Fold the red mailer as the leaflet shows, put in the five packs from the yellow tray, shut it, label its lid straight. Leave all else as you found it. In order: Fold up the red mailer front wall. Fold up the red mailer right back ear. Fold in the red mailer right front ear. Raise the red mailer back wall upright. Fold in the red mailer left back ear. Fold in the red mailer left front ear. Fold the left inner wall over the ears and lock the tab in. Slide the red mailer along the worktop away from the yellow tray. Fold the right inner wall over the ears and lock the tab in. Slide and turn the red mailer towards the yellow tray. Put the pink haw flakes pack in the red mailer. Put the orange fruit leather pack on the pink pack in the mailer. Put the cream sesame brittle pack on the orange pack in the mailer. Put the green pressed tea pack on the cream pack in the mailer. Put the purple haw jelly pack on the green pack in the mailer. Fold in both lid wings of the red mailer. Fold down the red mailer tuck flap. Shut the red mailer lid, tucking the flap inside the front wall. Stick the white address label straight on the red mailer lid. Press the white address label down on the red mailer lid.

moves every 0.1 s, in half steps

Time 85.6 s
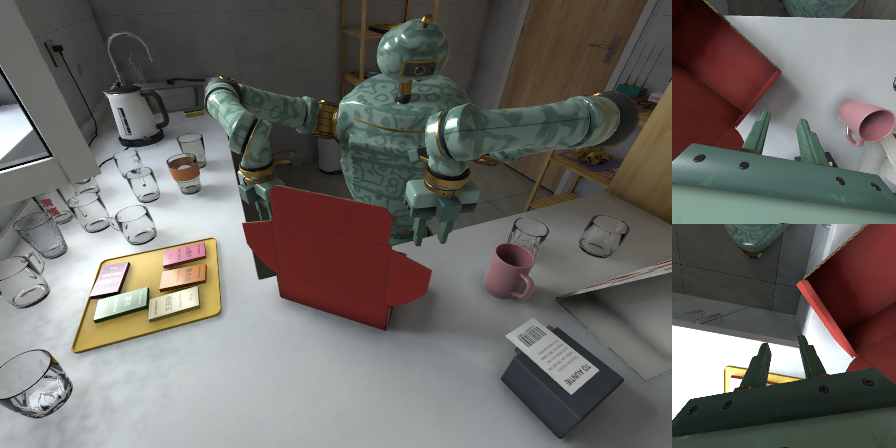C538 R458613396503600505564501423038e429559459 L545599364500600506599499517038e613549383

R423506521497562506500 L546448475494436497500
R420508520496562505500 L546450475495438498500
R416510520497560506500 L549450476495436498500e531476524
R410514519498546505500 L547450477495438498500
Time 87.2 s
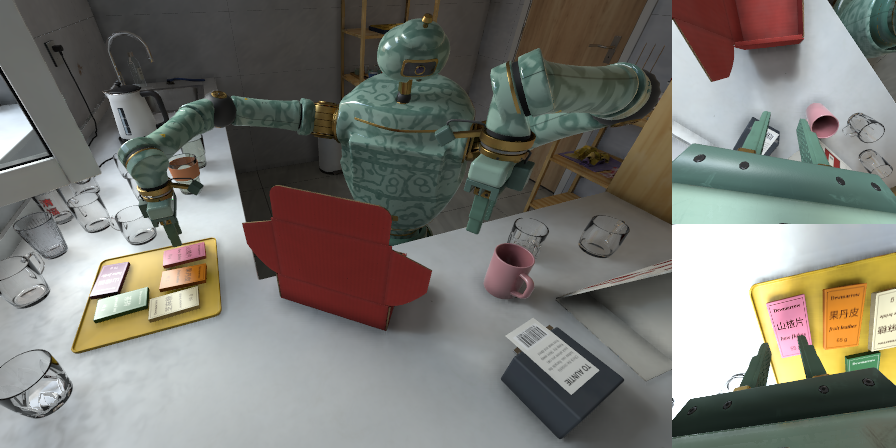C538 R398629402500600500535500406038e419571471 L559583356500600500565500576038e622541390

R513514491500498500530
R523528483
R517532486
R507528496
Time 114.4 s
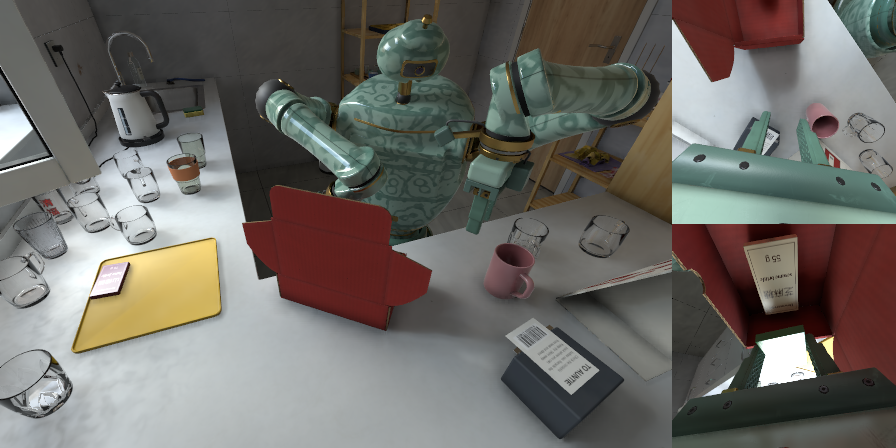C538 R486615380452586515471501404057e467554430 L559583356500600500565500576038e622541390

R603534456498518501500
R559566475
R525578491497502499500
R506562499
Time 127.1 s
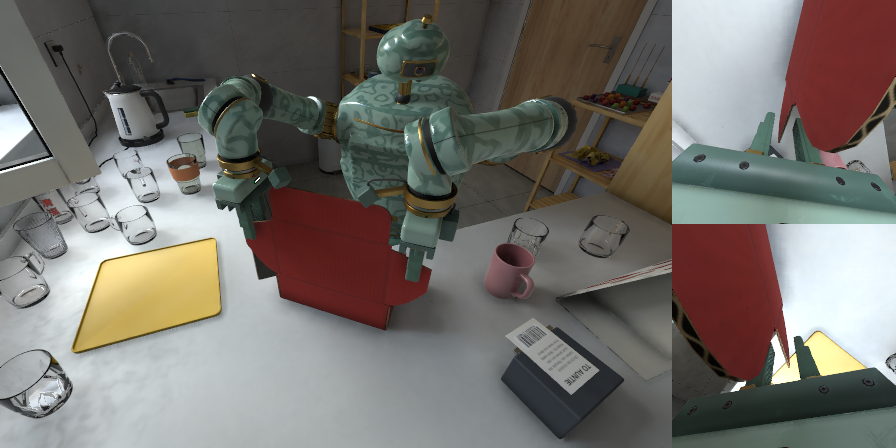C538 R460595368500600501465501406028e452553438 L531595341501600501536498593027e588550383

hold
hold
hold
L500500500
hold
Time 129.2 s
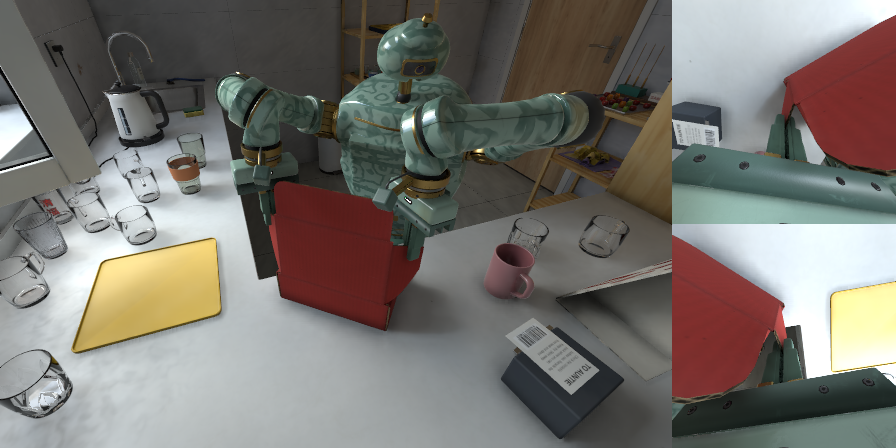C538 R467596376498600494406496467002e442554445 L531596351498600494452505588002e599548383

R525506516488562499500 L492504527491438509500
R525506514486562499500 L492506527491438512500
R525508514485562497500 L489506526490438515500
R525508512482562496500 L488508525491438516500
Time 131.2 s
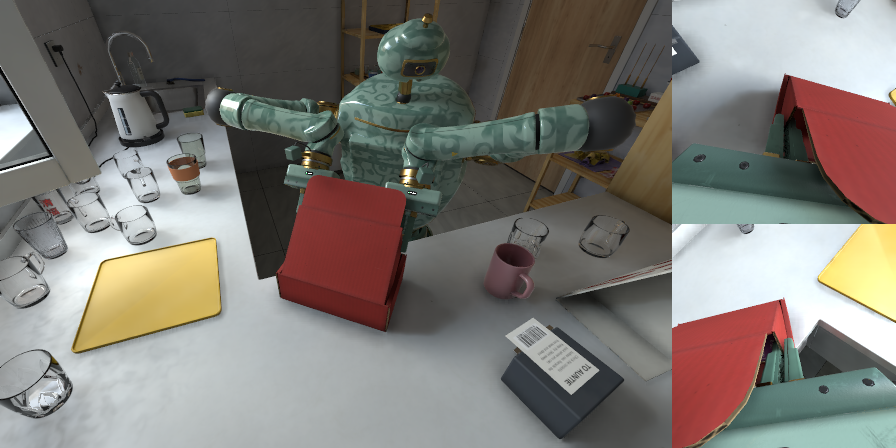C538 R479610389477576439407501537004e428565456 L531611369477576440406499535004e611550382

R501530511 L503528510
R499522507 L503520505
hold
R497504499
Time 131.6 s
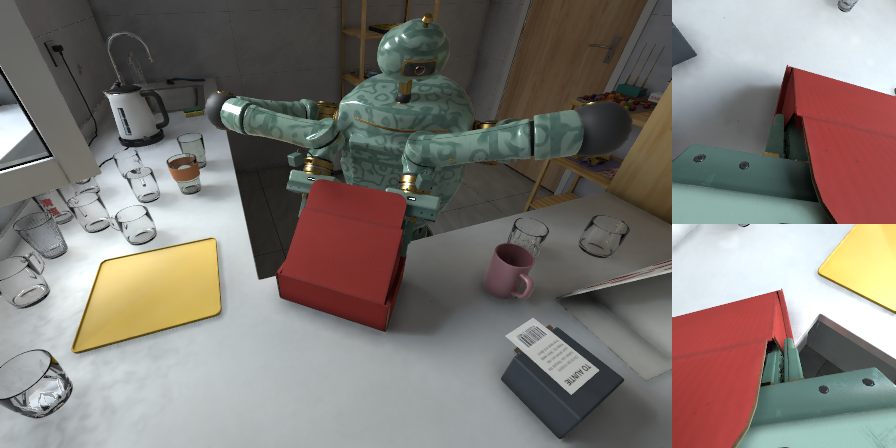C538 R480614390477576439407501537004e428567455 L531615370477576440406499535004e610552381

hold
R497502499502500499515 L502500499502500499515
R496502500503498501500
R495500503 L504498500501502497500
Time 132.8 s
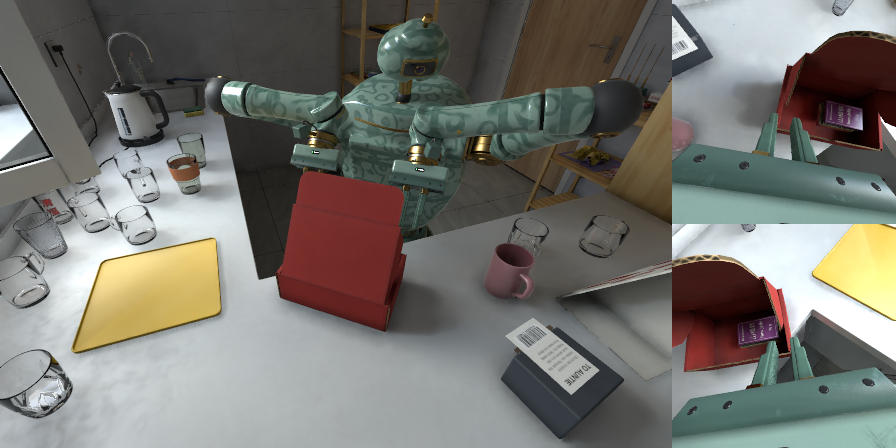C538 R482602400477577440406500535019e428559460 L535603379477577440407500536019e614545386

L500500500
hold
hold
hold
R467464511516486505540 L528480489515518494481
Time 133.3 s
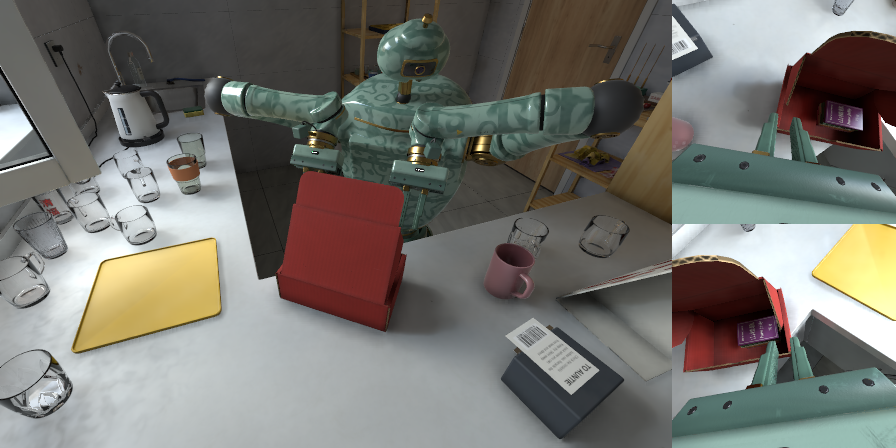C538 R481602400478577441406499534024e428559460 L536603379477578441407500537013e614545386

R438428520532472510500 L555462480528536489500
R437416513537460514500 L563458478532548492500
R450430500535452518500 L550472480528552497500
R465450480527448520500 L525496482515554503500e570548512
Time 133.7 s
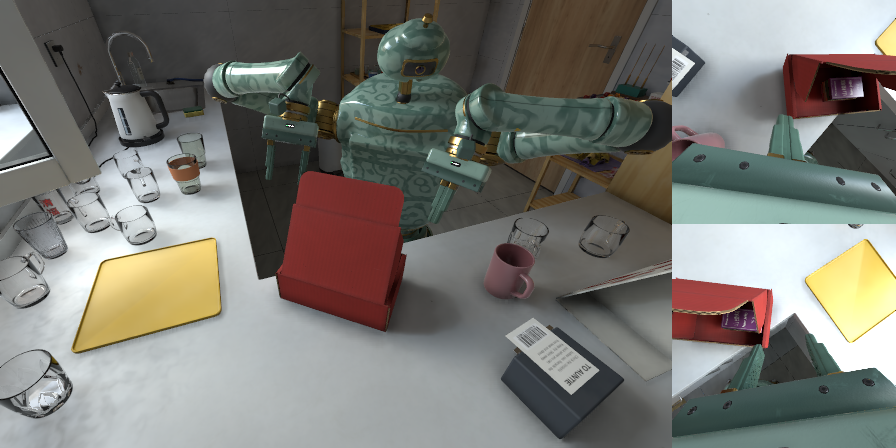C538 R469587401484588456401483502059e425554471 L547596374465588469426493566000e637554389

R480462467520444521500 L503514489504554512500
R489468463516442521500 L489528497496554518500
R493470461514442522500 L484534500492554523500
R494472460512444523500 L478536501491554525500
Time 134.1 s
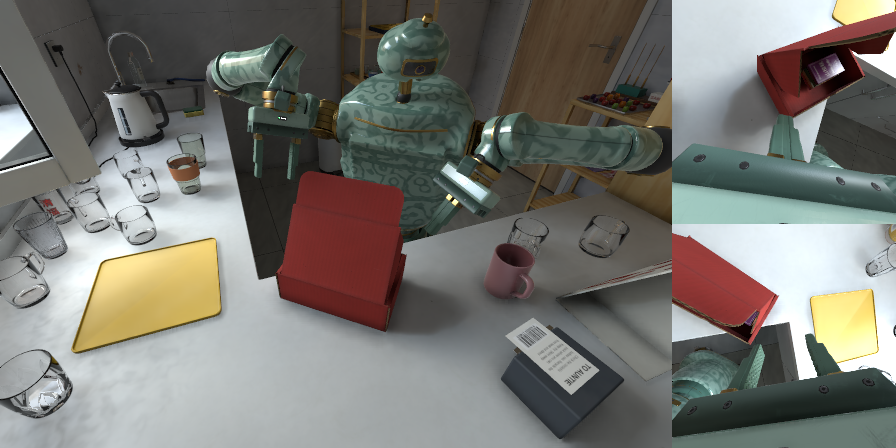C538 R466580393488591461413471460059e428549469 L545602373444581485459488590000e646566389

R495472462512442523500 L479536502491554525500
R495472462514442522500 L480536504493554524500
R498472458514442522500 L480534504491554525500
R514474454514442522500 L480536504491554525500
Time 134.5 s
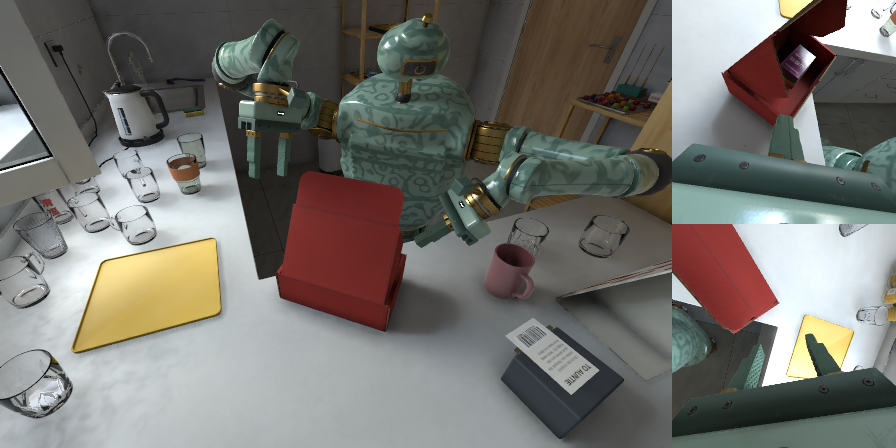C538 R466575384488593466443466425059e435544463 L540610373428569506498490600000e650577389

R534476450513446520500 L482536505491554525500
R569484451508462514500 L485536506491554525500
R601494455502480508500 L487532505492550523500
R617502460 L491520505494532514500
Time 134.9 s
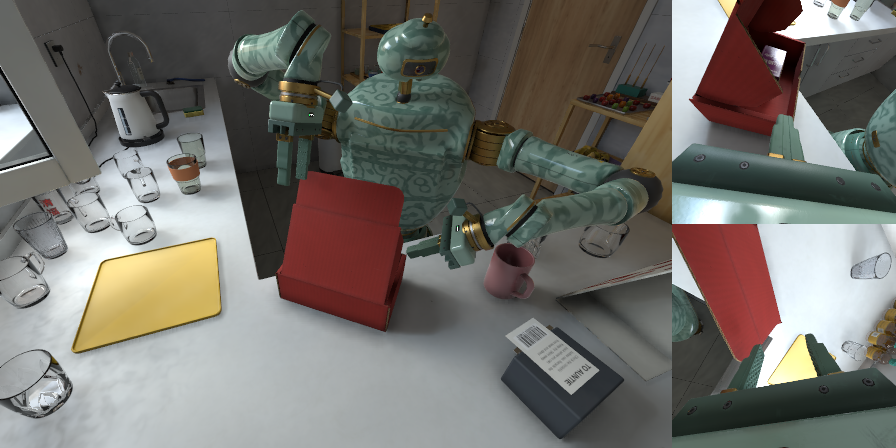C538 R482572374487594469466466412059e449539451 L537617374424558529535499594000e647586386

R621504463
R619504463
R612504467
R571504480 L500500500
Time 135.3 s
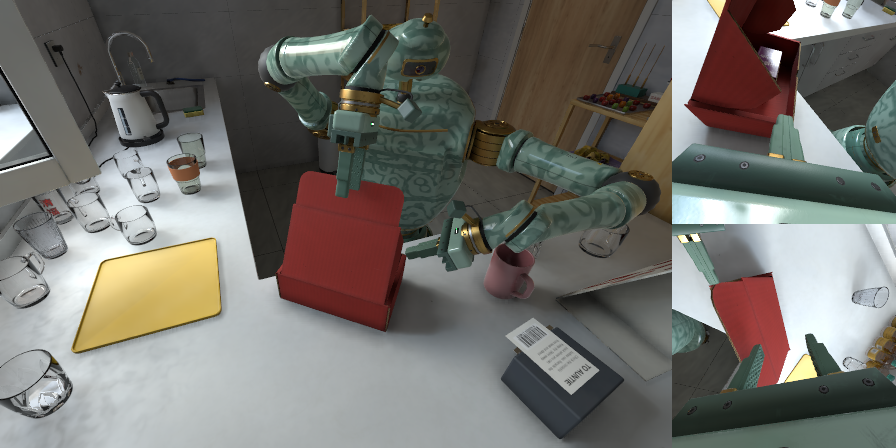C538 R506573366487594469466466412059e468539440 L537618374424557530537500593000e646587385

R526500493
hold
hold
hold
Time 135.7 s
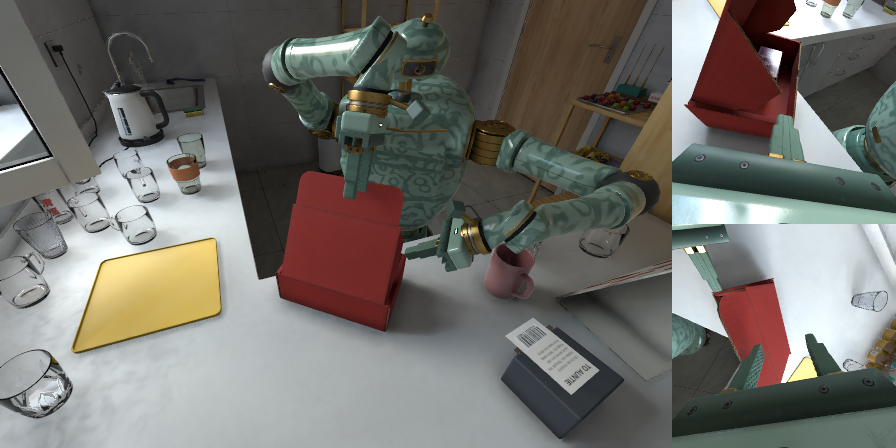C538 R507573366487594468466466413059e471539438 L537618374424558530537500593000e646587385

R502502508 L480508509e485496490
R500506513 L460516515e472498481
R500508516 L457520512e469504480
R501506515 L469520505e477506487
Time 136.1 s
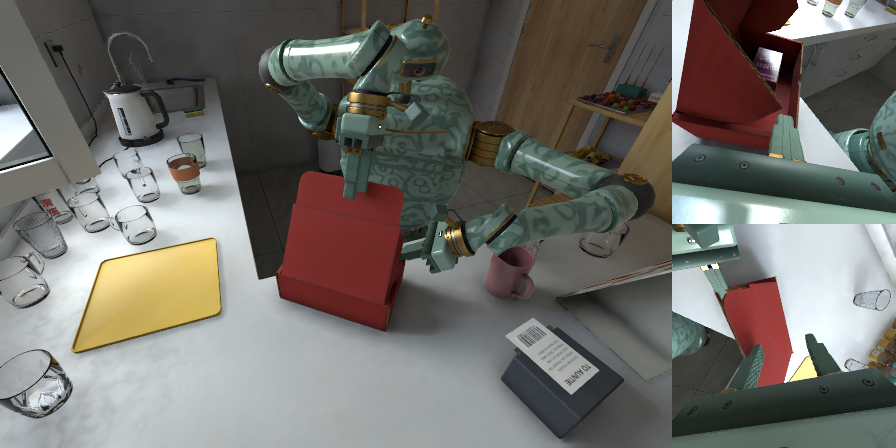C538 R507575368487594468466465413059e469539439 L529621376424558530537500593000e641587382

R504504512 L482520501
L494518497
L498512496
L501510497500498500500
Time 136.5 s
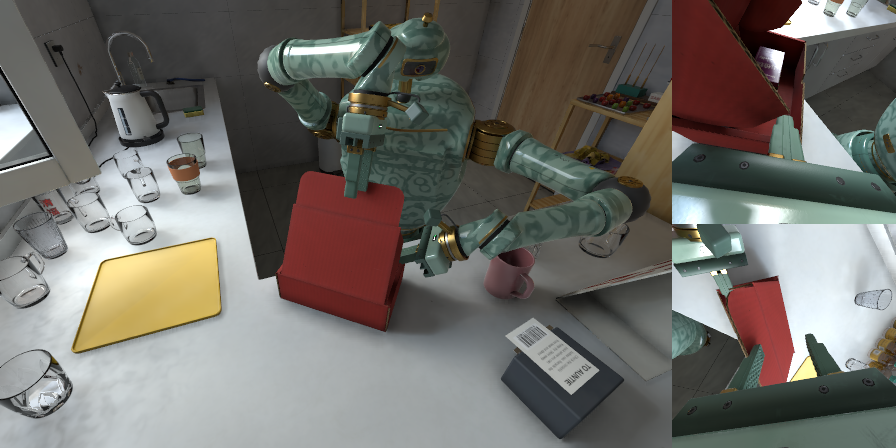C538 R507575369487594468465465413058e468539440 L528623376424557530537500593000e639588381

hold
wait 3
R501500497
hold
R501500497
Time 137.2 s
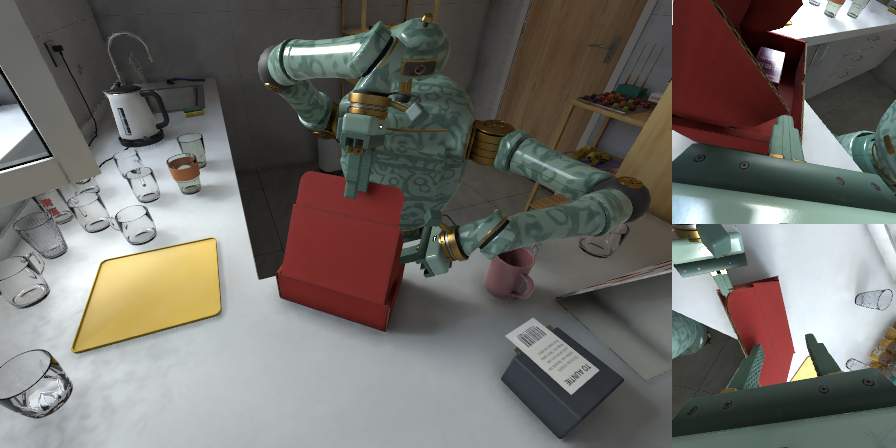C538 R507575369487594468465466413059e468539439 L528624376423557530536500593000e639588381

R501500497
hold
hold
R506510515
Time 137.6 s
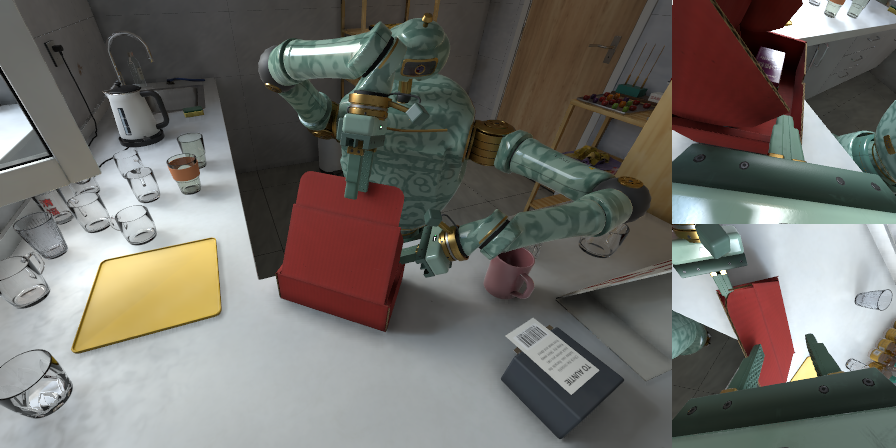C538 R507575369487594468465465413058e469539439 L528624376423557530536500593000e639588381

R513524532
R516534543
R517540545
R514542538
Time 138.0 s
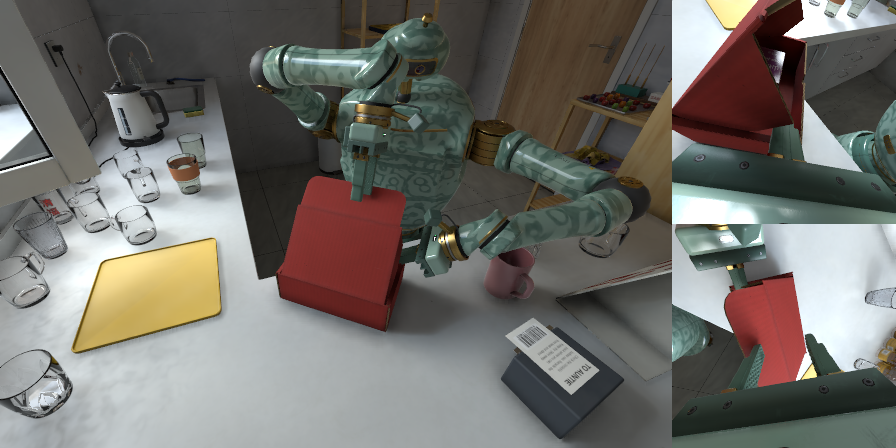C538 R511583377487594467465465413058e463540441 L528624376423557530536500593000e639588381

R511542528
R508544519
R504548512
R502548504
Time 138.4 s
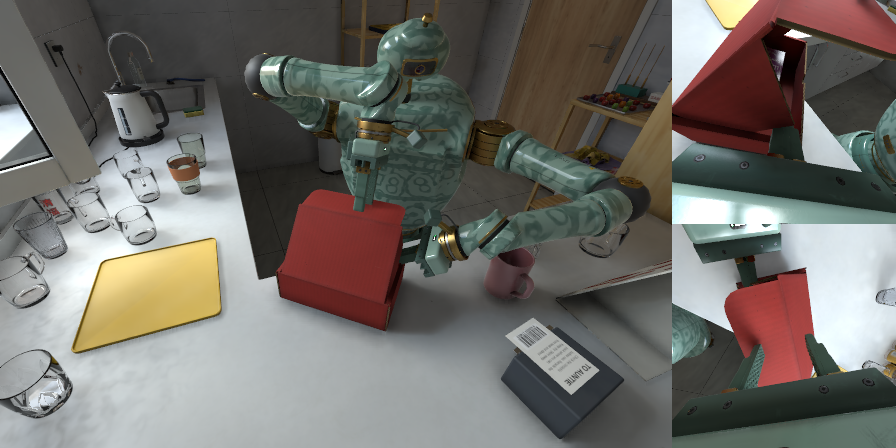C538 R512591380487594467465465413058e460543440 L528624376423557530536500593000e639588381

R498548496
R496542488
R493538483
R490534478
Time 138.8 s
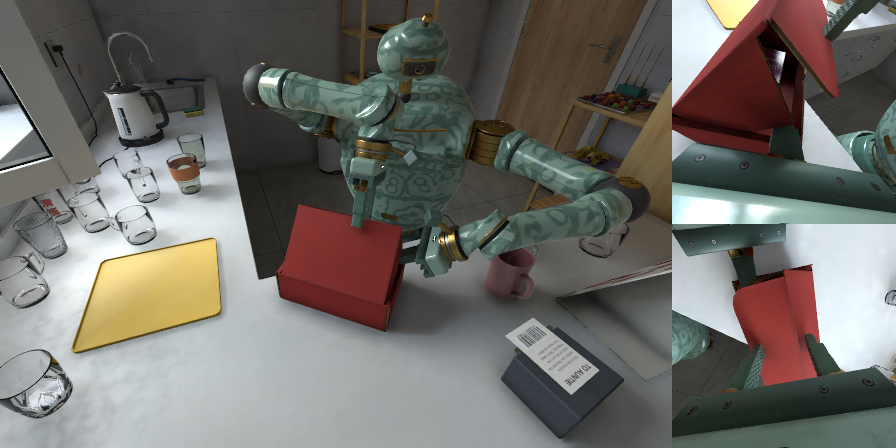C538 R511600378488594468465466413058e459549436 L528624376423557530536500593000e639588381

R491530475504498500500
R491528475520498494500
R491526475532500487500
R491526475537500485500
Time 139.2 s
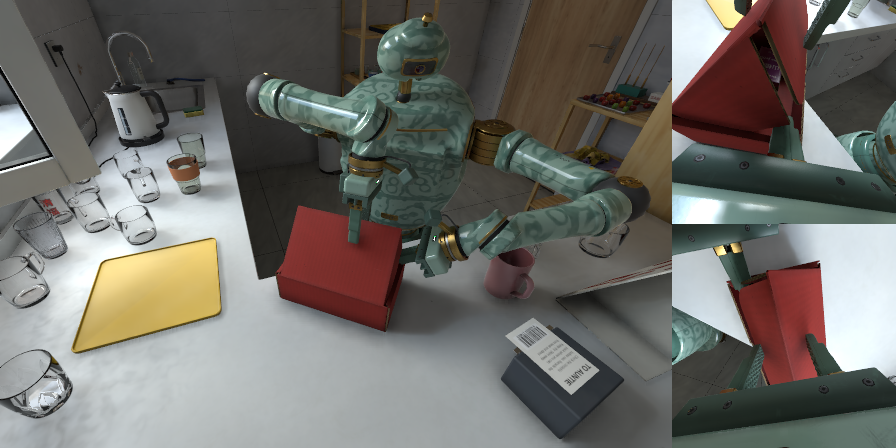C538 R509604374494598483464482408059e461552433 L528624376423557529536500593000e639588381

R492526477535500486497
R496522484523500492496
R499512494510500497490
hold
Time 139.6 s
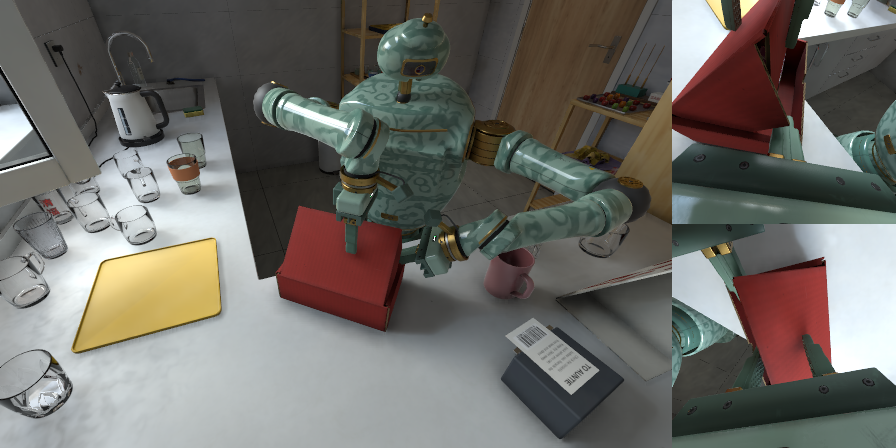C538 R508606371499600496463496407050e465555430 L528624376423557530536500593000e639588381

R502508504502498499508
hold
hold
R502506499503500501497
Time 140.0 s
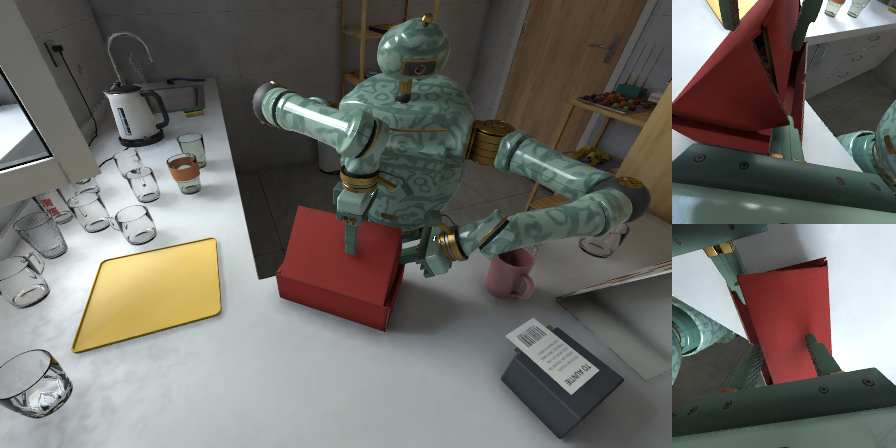C538 R508606371499600496464496407059e465555430 L528624376423557530536500593000e639588381

hold
R500506500502500499490
hold
R504506503504500498508
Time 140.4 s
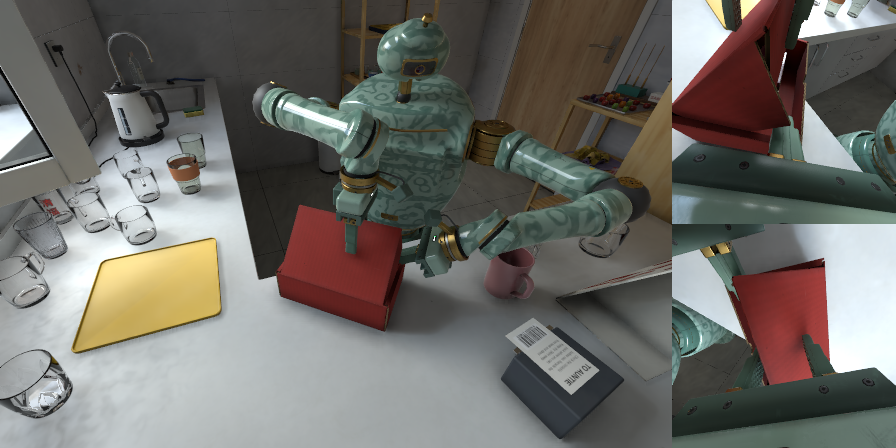C538 R508606371499600495463495407050e465555430 L528624376423557530536500593000e639588381

hold
hold
R500504500503498501497
L504504498
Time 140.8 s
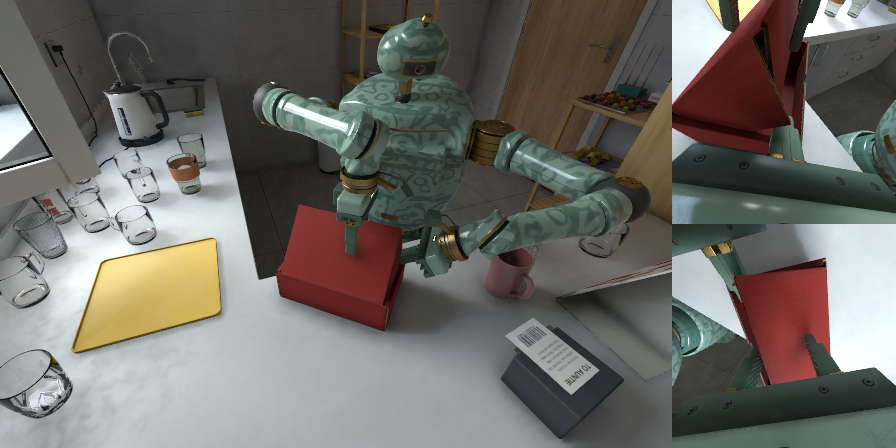C538 R508606371499600496464496407058e465556430 L528624376423557530536500593000e639588381

R505502504496502502500 L508494502500502500500
R508500507492502502500 L521480505499504498500
R506498508488502504500 L548470497
R504498507 L545474492
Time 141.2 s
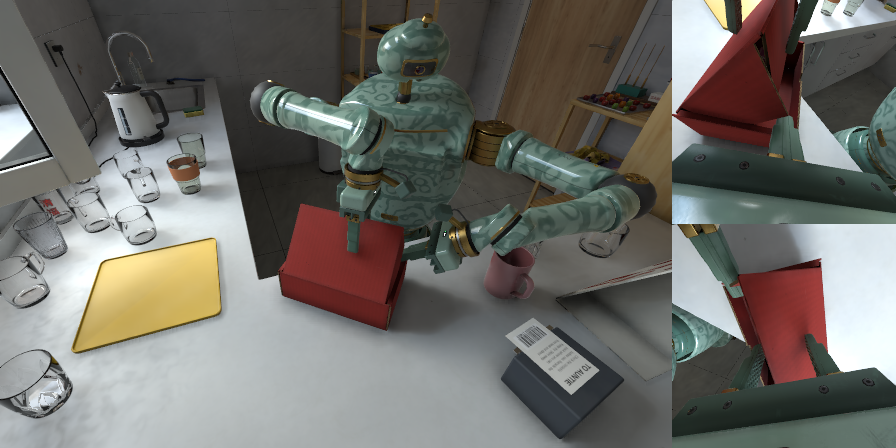C538 R510606372496599489462489408057e463555431 L534620375424558530537500593000e643587383

L523492497
hold
hold
R501498502500500500500
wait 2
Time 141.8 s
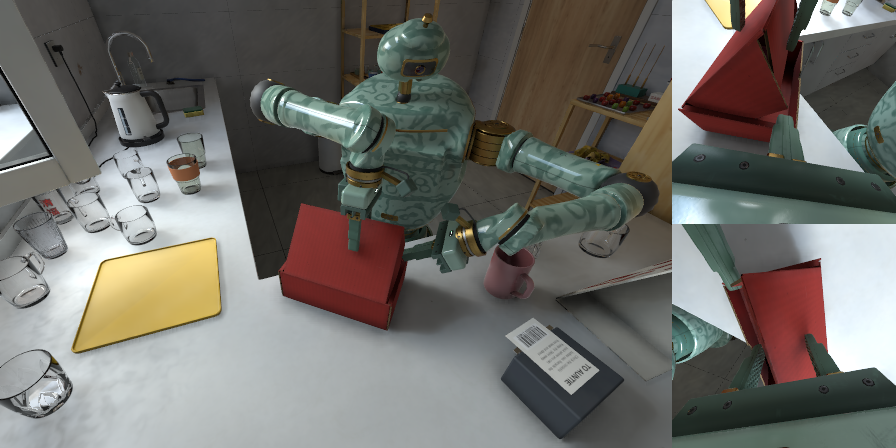C538 R510606372496599489462489408057e463554431 L535620375424558531538500593000e645587384

hold
hold
R504502503504500498500 L533488494499500498500
R507504505504498500500 L564474488496498493500
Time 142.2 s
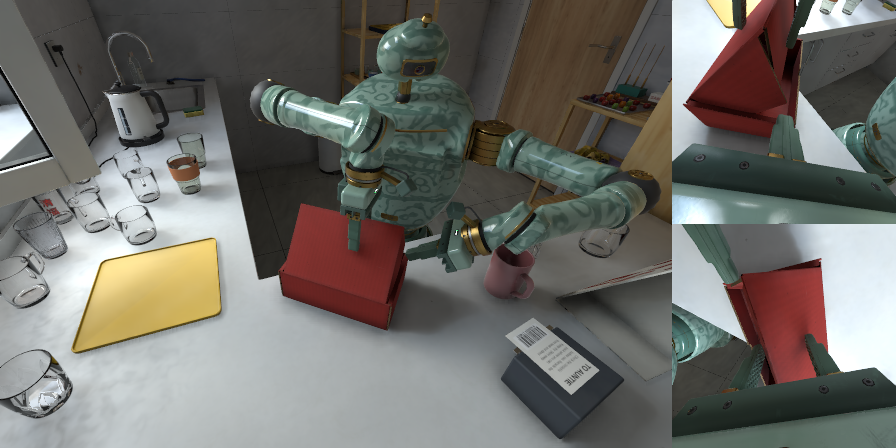C538 R510606373497600491462490408057e463554431 L539618374425559530537500593000e646587385

R510510510493498504500 L569454488493498483500
R510514515478498510500 L556442490491500475500
R505514518473500510500 L547434491489500472500
R504516516475500509500 L545436492489500472500
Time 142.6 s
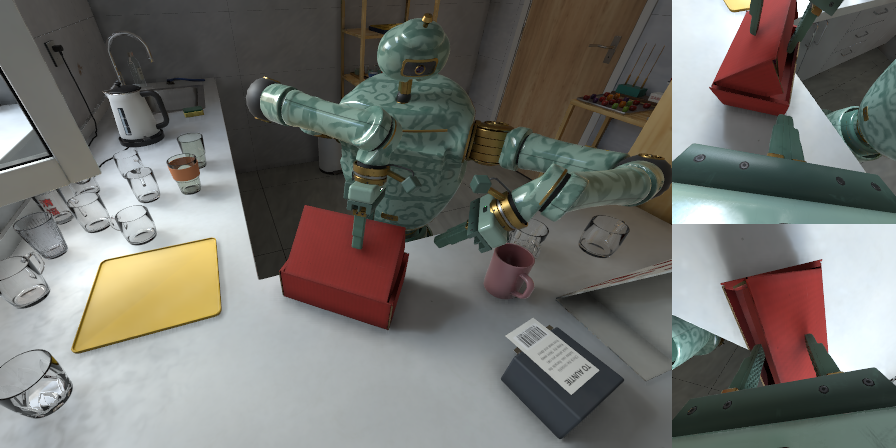C538 R512608375491597476464474411057e461554433 L551606371436572525537500593000e651580389

R505518513478500510500 L528460494492500481500
R504518512476500511500 L511486499
R504518512478498510500
R504520512477498508500 L501498502
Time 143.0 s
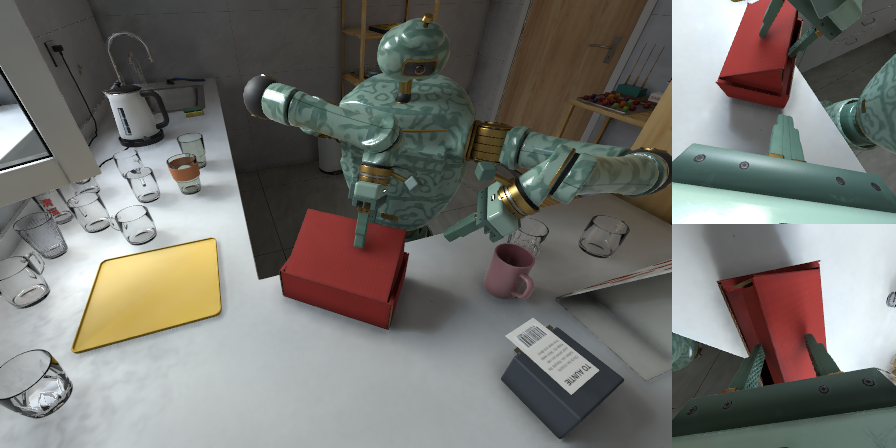C538 R513612377484590459467456417057e459553434 L554603371440576524537500593000e651577390

R503522510477500508500
R503520510478500510500
R501512506488500507500
R502504504
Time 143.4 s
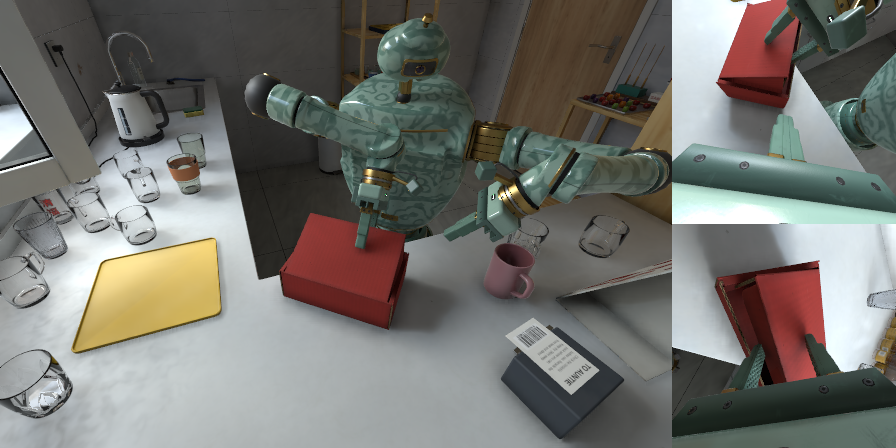C538 R513615379479583448469444423057e460552434 L554603371440576524537500593000e651576390

hold
hold
R503502514513500495517
R508504528527500490500
R510512531528500489500
